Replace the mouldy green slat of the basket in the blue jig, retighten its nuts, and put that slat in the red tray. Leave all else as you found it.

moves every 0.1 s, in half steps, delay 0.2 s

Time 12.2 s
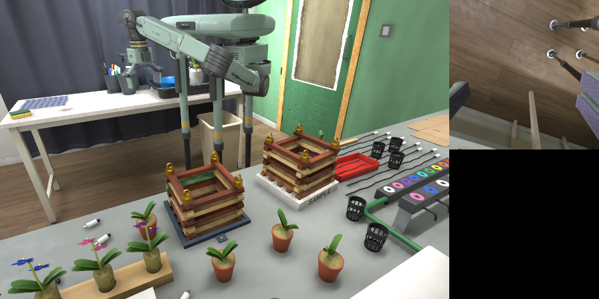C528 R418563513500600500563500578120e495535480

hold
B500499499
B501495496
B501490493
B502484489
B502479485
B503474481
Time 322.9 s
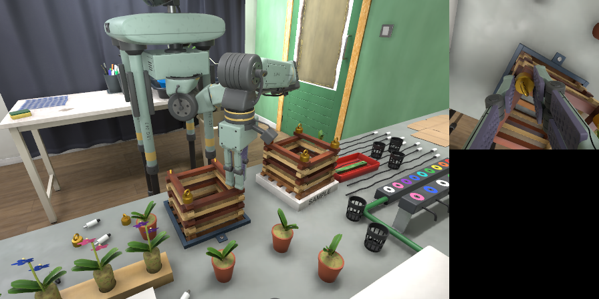C528 R509587376500600500436500423022e548546454

R500500498500624502500
R500500498500626502500e500496502
R500500498498626500500
R500500498498626500500e500498502
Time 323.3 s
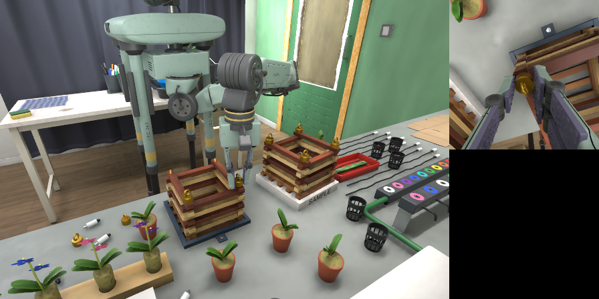C528 R509587375500600500400500501022e548546454

R500500498500626500500e500500500
R500500498500628500500e496488502
R500500500500626500500e498496500
R500500500500624500500e500504498
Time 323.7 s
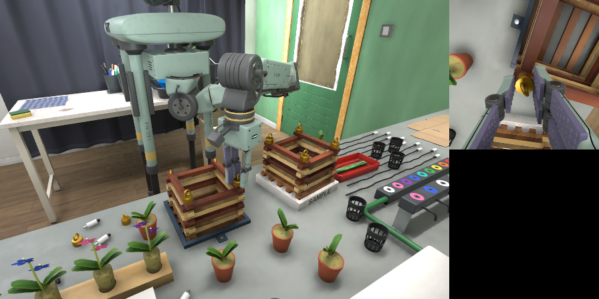C528 R509587375500600500437500578022e548546454

R500500500500624500500e500500500
R498500500500626500500e500498500
R500500500500626500500e498492502
R500500500500628500500
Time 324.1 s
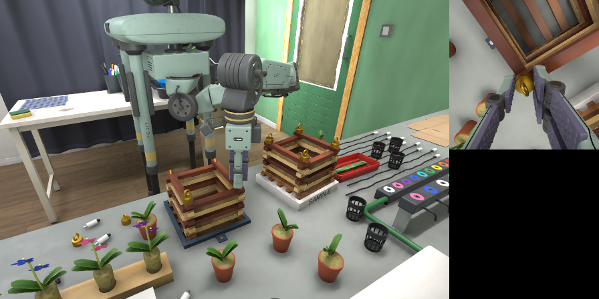C528 R509587375500600500520500598022e548546454

R500500500500624500500e500500500
R500500500500626500500e500502498
R500500500500624500500
R500500500500618500510
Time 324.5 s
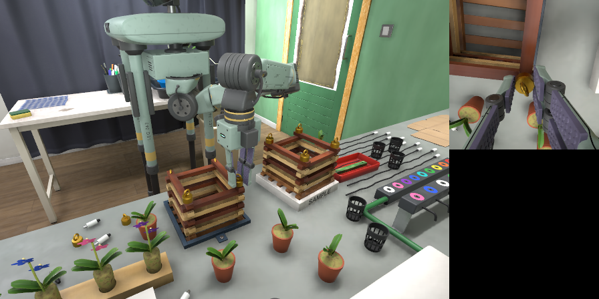C528 R509587375500600500589500546022e548547454

R500500500500578500500
R498500500500532500500
R500500500
R500500500500500500500
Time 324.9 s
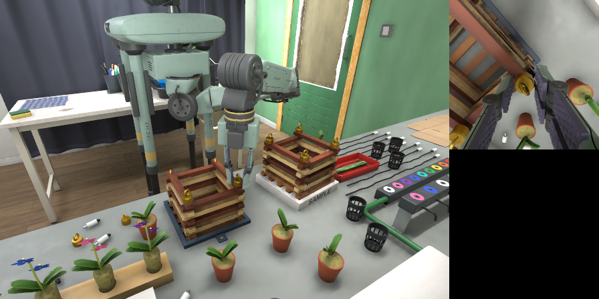C528 R509587375500600500596500472030e549551452

hold
hold
R500500500500454500500
R500500500500408500500
R500500500500386500500e493460515
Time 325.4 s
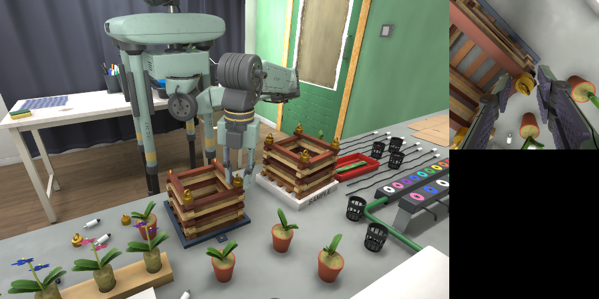C528 R509587375500600500596500470032e549551452

R500500500500384500500
R500500500500384500500
R500500500500384500500
R500498500500382500500
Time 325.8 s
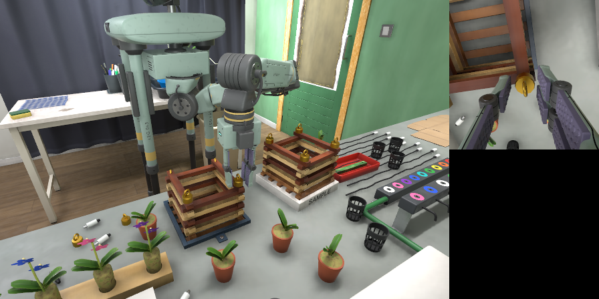C528 R509588375500600500591500540032e548544455

R500498500500384500500e494482506
R502500498500384500500
R502500498500384502500e502504500
R500500500500384500500e500500502
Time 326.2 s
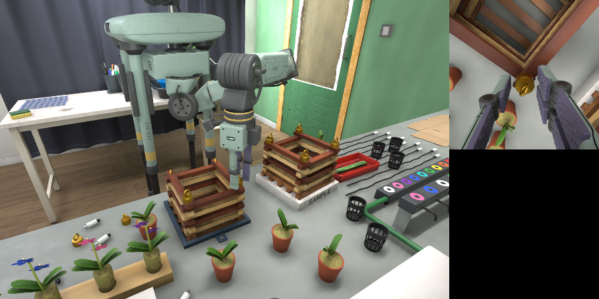C528 R509587375500600500533500594032e546537457

R500500502500384500500e504510500
R500500502500382500500e498496502
R500500500500382500500e502506500
R500500500500382500500e498496500
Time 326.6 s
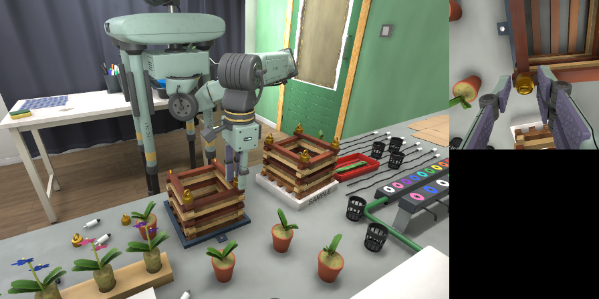C528 R509587375500600500454500589032e546537457

R500500500500384500500e502506498
R500500500500384500500e498494502
R500500500500382500500e500500500
R500500500500384500500e498494502
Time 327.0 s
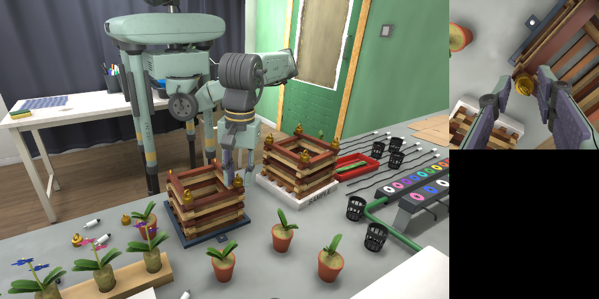C528 R509587375500600500404500526032e546537457

R500500500500384500500e502504500
R500500502502384500500e500498500
R500500500500384500500e500502498
R500500500500384500500e498498500
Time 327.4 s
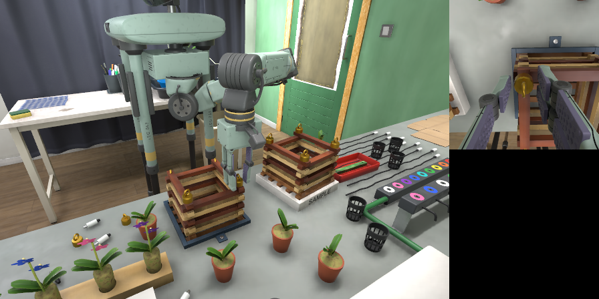C528 R509587375500600500415500447032e546537457

R500500500500388500500e500500502
R500500500500430500500
R500500500500470500500
hold
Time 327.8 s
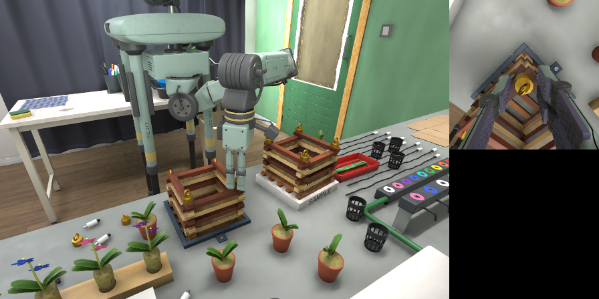C528 R509587375500600500470500404032e546537457

R500500500500500500481
hold
hold
hold
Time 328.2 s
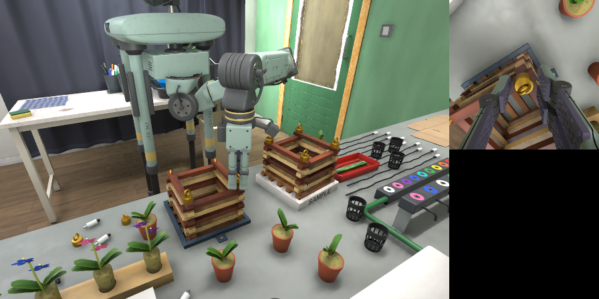C528 R509587375500600500492500400032e545537458

hold
hold
hold
hold
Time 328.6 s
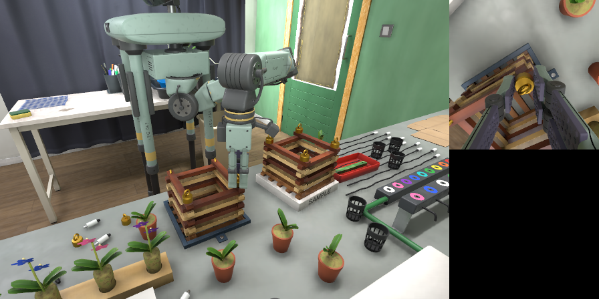C528 R509587376500600500492500400022e545537458

R500500500500508500500
R500500498500544500500
R500500498500586500500
R500500498500608500500e515548485
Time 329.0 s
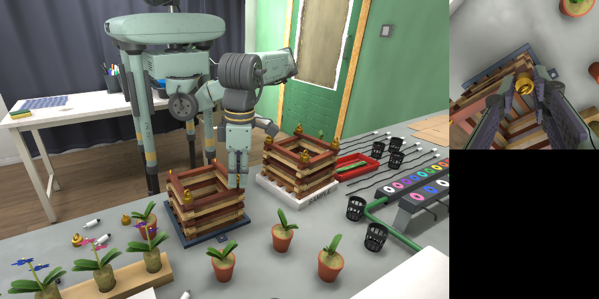C528 R509587376500600500491500400022e546537457

R500500498500616500500
R500500498500616500500e509534489
R500500498500614500500e502506500
R500500498500616500500
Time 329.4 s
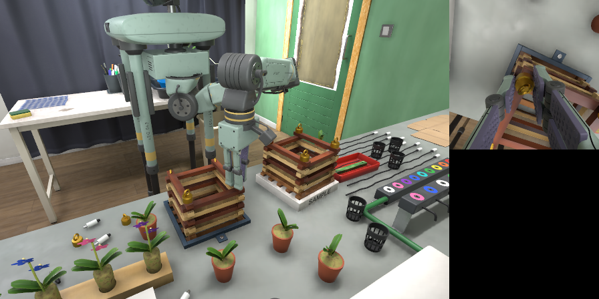C528 R509587376500600500430500429022e548544455

R500500498500616502500e498494502
R500500498500616502500
R500500500498614500500e502506500
R500500500498614500500e500500502
